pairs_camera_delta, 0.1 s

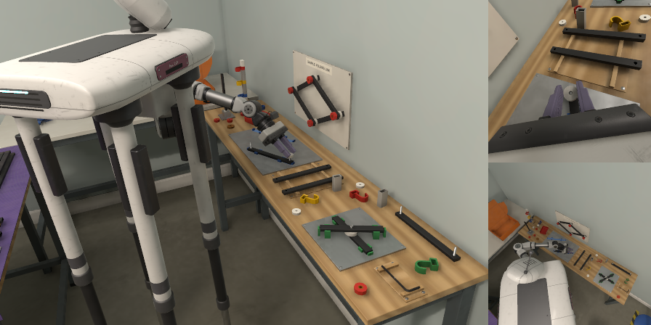R 172 -39 1479, 64 75 -16, -64 41 -65, 26. Base. Camera 723, -9 -88 -47

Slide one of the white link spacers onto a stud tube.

position x=+1 y=+13 z=+7 rotation rx=-0.1 ry=+0.0 rz=+0.0 grip=-26 | base forward=+0 left=+0 turn_left=+0.0
